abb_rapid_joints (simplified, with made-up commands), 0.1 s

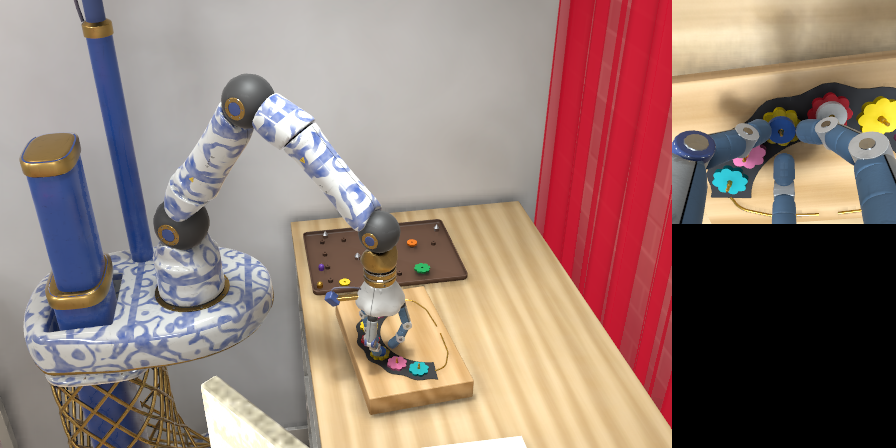R joints 27 27 -7 108 5 45 -96, 431 -238 913, 1 0 -100, 52 85 1, 25, tips 0 -20 147, 17 10 147, -18 10 147. Torso joints 521. Base. Camera 245 -1366 1871, 8 85 -52, 99 -12 -4
MoveAbsJ [27.0,26.7,-7.3,108.1,5.2,45.1,-95.8], v10, fine, tool0;
g_MoveTo 24.6;
Set_thumb [0.0,-20.3,146.7];
Set_index [17.3,10.0,146.7];
Set_middle [-17.7,10.4,146.7];
Set_torso [521.1];
Set_base [0.0,0.0,0.0];

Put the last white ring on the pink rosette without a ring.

MoveAbsJ [25.6,24.8,-7.3,108.3,4.7,46.7,-94.1], v100, fine, tool0;
Set_thumb [0.0,-19.8,146.3];
Set_index [17.9,10.1,146.9];
Set_middle [-17.9,10.5,146.7];
